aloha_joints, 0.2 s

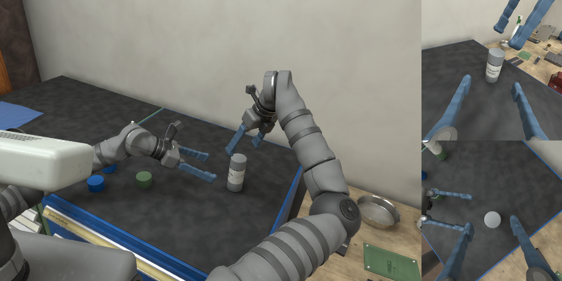R joints 94 49 -65 82 -130 121 -47, 628 -299 1174, 26 24 -93, 65 -76 -1, 90. L joints 65 11 -58 90 -129 60 -19, 606 -193 1086, 31 -83 -46, -93 -36 1, 100. Camera -172 -281 1686, 84 9 -54, 16 -98 8
[1.140, 0.194, -1.020, 1.571, -2.257, 1.051, -0.338, 0.81, 1.642, 0.847, -1.126, 1.435, -2.264, 2.113, -0.826, 0.72]

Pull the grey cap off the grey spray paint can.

[1.125, 0.189, -1.012, 1.567, -2.247, 1.026, -0.357, 0.81, 1.654, 0.850, -1.143, 1.434, -2.274, 2.128, -0.829, 0.72]
